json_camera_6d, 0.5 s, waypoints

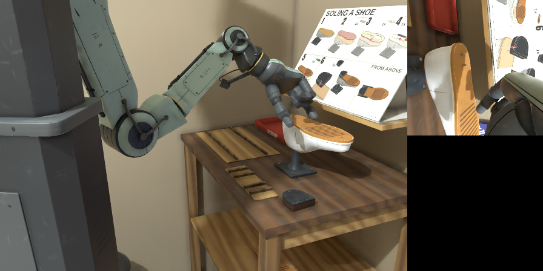R 255 -48 889, 44 86 -25, 75 -20 63, 62, tips 19 1 149, 19 111 150, 8 52 89, -14 48 80. Camera 1236, -3 -94 -33
{"arm": {"position": [0.255, -0.048, 0.889], "rotation": [-0.496, 0.460, 0.737, 0.750, -0.201, 0.630], "gripper": 0.062, "thumb": [0.019, 0.001, 0.149], "index": [0.019, 0.111, 0.150], "middle": [0.008, 0.052, 0.089], "ring": [-0.014, 0.048, 0.080]}}

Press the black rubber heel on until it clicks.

{"arm": {"position": [0.217, -0.018, 0.851], "rotation": [-0.732, 0.496, 0.467, 0.330, -0.341, 0.880], "gripper": 0.062, "thumb": [0.020, 0.000, 0.149], "index": [0.019, 0.111, 0.150], "middle": [0.008, 0.052, 0.089], "ring": [-0.014, 0.048, 0.079]}}
